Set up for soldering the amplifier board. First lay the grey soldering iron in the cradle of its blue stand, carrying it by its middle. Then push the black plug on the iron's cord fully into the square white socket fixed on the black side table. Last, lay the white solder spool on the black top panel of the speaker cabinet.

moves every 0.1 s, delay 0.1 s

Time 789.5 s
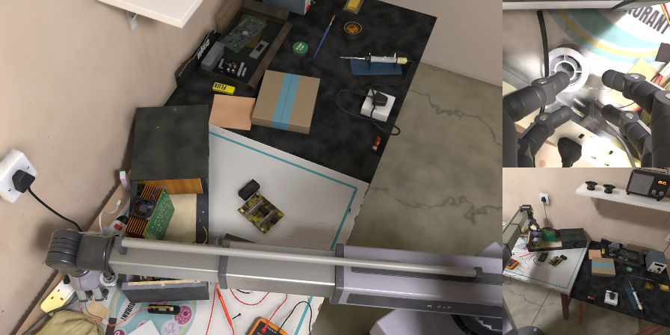C558 R396806361499600507506507400028t518478646i518522647m482522647r482478647e421745355

R500505500
R500505500
R500505500
R500505500
R500505500
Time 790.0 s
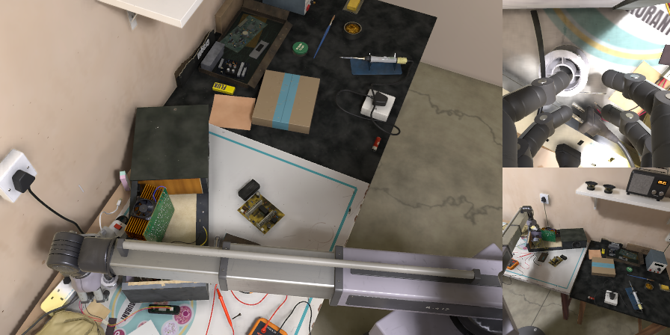C558 R396809361499600507506507400028t518478646i518522647m482522647r482478647e421747355

R500504500
R500504500
R500504500
R500504500
R500503500
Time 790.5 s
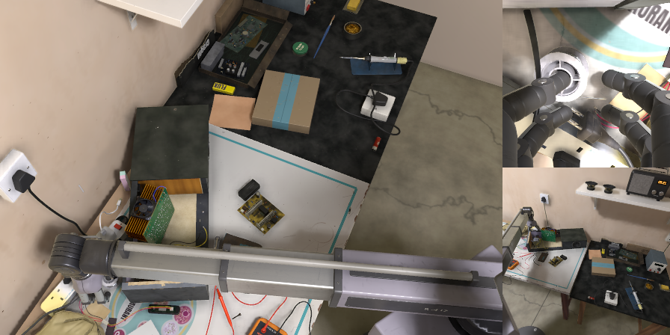C558 R396811361499600507506507400028t518478646i518522647m482522647r482478647e421750355

R500503500
hold
R500501500
hold
hold
R500501499t500502500i500496500m500496500r500503500
